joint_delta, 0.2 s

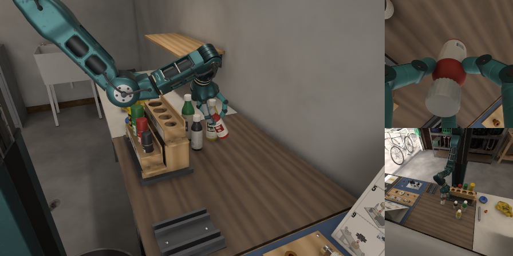R joints 1 27 85 35 -111 68, 572 50 206, 34 -3 -94, 44 -88 19, 35, tips 0 -26 151, 23 13 151, -22 13 151. Torso joints 841. Base. Camera 269 -741 619, 24 85 -47, 96 -27 -1

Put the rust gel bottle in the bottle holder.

R506468639577513740485t500522489i472484484m527484484
